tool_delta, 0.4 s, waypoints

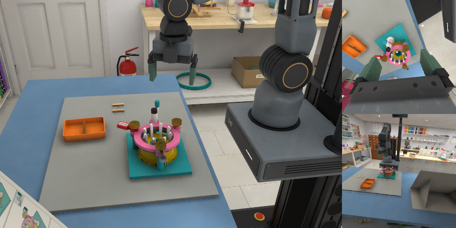R 13 359 787, 1 100 1, 98 -1 -20, 94. Base. Camera 573, 1 52 86, 100 -3 0

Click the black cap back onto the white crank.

done
